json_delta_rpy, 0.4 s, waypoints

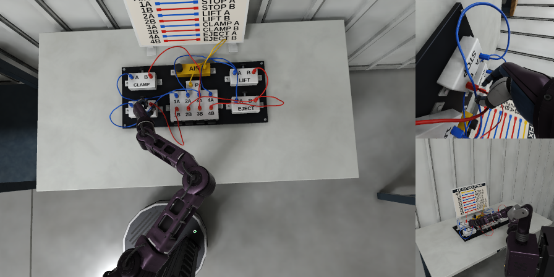R 463 -556 941, 17 -77 -61, 96 26 -6, 14, tips 13 21 104, 13 58 105, 6 37 62, -8 34 55, -18 32 50. Base. Camera 103 -521 2113, 8 -7 -99, -74 -67 -1

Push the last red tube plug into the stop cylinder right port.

{"arm": {"position": {"x": -31.7, "y": 61.4, "z": 114.2}, "thumb": {"thumb_x": -0.1, "thumb_y": -0.7, "thumb_z": 0.3}, "index": {"index_x": -0.1, "index_y": 0.1, "index_z": -0.1}, "middle": {"middle_x": 0.0, "middle_y": 0.7, "middle_z": -0.8}, "ring": {"ring_x": -0.1, "ring_y": 0.2, "ring_z": -0.8}, "little": {"little_x": 0.2, "little_y": 0.0, "little_z": 0.2}}, "base": {"forward": -0.1, "left": 0.0, "turn_left": 0.0}}
